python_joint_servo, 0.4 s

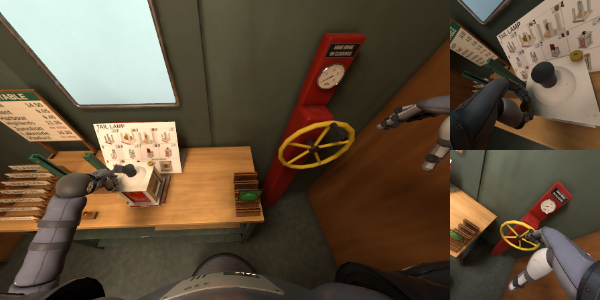R joints -20 77 70 132 93 -104 30, 331 -402 531, 0 0 -100, 100 0 0, 96, tips 15 -12 123, 21 106 124, 4 106 125, -13 107 122, -28 104 102. L joints -10 36 14 118 17 -80 36, 437 442 194, 0 0 -100, -85 -53 0, 21, tips 20 -30 123, 24 -61 123, 9 -70 125, -10 -41 57, -22 -41 52. Torso joints 882. Base. Camera 128 -6 769, 65 -3 -76, -5 -100 0
right.servo_j([-0.352, 1.336, 1.225, 2.308, 1.621, -1.814, 0.531])
right.gripper.move(0.096)
right.move_thumb(0.015, -0.012, 0.123)
right.move_index(0.021, 0.106, 0.124)
right.move_middle(0.004, 0.106, 0.125)
right.move_ring(-0.013, 0.107, 0.122)
right.move_little(-0.028, 0.104, 0.102)
left.servo_j([-0.175, 0.622, 0.236, 2.054, 0.304, -1.393, 0.629])
left.gripper.move(0.021)
left.move_thumb(0.020, -0.030, 0.123)
left.move_index(0.024, -0.061, 0.123)
left.move_middle(0.009, -0.070, 0.125)
left.move_ring(-0.010, -0.041, 0.057)
left.move_little(-0.022, -0.041, 0.052)
torso.move(0.882)
base.move(0.000, 0.000, 0.000)

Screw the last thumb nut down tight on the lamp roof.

right.servo_j([-0.353, 1.337, 1.222, 2.307, 1.620, -1.812, 0.531])
left.servo_j([-0.155, 0.607, 0.221, 2.053, 0.261, -1.425, 0.667])
left.gripper.move(0.033)
left.move_thumb(0.015, -0.024, 0.125)
left.move_index(0.024, -0.071, 0.125)
left.move_middle(0.006, -0.070, 0.125)
left.move_ring(-0.010, -0.040, 0.063)
left.move_little(-0.022, -0.041, 0.058)
base.move(0.000, 0.000, 0.001)
